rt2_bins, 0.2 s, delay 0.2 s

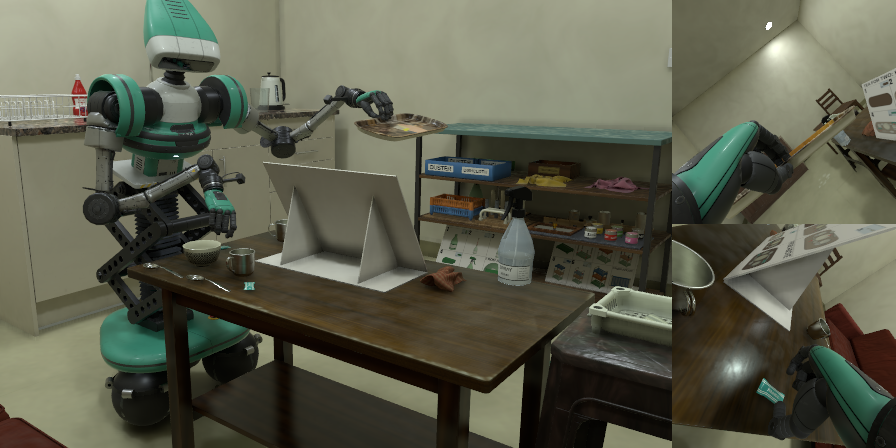R 418 -93 655, -3 -17 -98, 97 -24 1, 26, tips 16 18 107, 16 75 108, 6 44 74, -10 40 66, -21 39 60. L 591 449 975, 67 -14 -73, -69 25 -68, 0, tips 16 -41 122, 20 -55 125, 4 -52 126, -12 -52 120, -27 -51 109. Base. Camera 1784 -1238 1092, -62 75 -22, 77 63 0

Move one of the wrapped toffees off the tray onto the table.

0 128 126 116 128 128 128 186 128 128 128 128 128 128 128 128 128 128 128 128 128 128 128 128 128 128 128 128 128 255 128 128 128 128 128 128 128 128 128 128 128 128 128 128 128 128 128 128
